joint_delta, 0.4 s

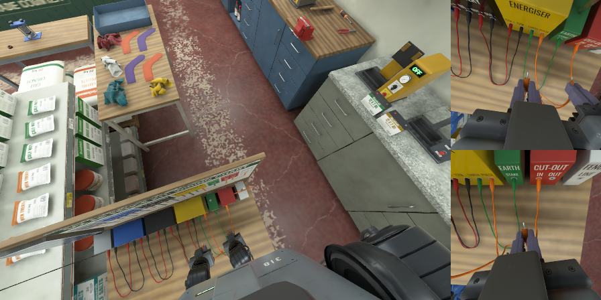R joints -27 13 -71 95 57 -48 5, 76 1 155, 27 6 -96, 20 -98 -1, 11. L joints -41 30 -55 120 55 -53 11, 70 143 214, 21 0 -98, 6 -100 2, 11. Torso joints 753. Base. Camera 213 -19 1060, 34 -12 -93, -33 -94 0

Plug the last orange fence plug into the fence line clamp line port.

R439538535672617439416489 L543445475448420523541489 B500500500
